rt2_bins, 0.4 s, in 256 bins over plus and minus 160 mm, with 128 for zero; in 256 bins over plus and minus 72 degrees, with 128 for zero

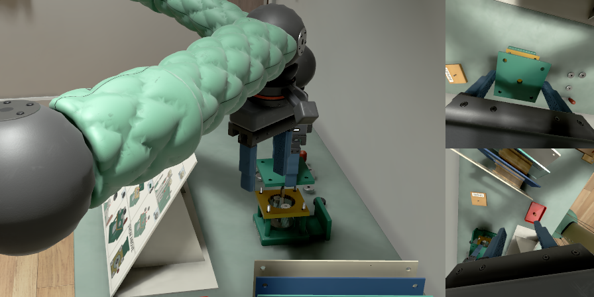R 789 -111 312, 0 0 -100, -77 -64 0, 58. L 874 198 150, 0 0 -100, -8 100 0, 96. Camera 647 -1041 845, 8 88 -46, 100 -7 2

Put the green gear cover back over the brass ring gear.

0 128 128 128 128 128 128 119 128 128 120 128 128 128 52
